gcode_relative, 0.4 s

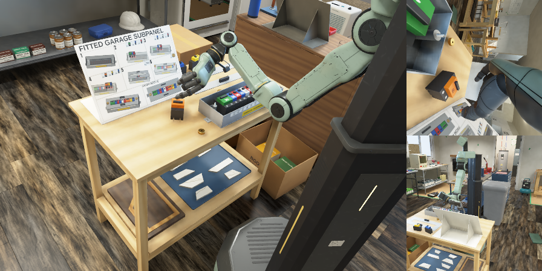R 381 492 127, 7 80 -60, -100 9 0, 57, tips 20 4 148, 20 108 150, 8 52 90, -13 48 79. Base. Camera -681 572 797, 75 -14 -64, -9 -99 10

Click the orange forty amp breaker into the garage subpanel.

G91 G1 X-0.6 Y-0.5 Z-15.7 A0.0 B0.0 C0.0 S52.3
M100 (thumb) 0.0 5.0 0.0
M100 (index) -0.1 -3.5 0.0
